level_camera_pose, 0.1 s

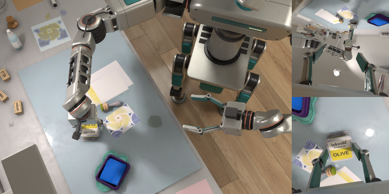R -222 1325 429, 1 100 1, -100 1 -5, 75. L 163 1110 413, -90 34 27, -29 0 -96, 103. Camera 1372, 0 92 39, 100 -1 0
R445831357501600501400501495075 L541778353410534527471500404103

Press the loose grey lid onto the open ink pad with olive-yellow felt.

R444834355501600500400501495066 L541777353
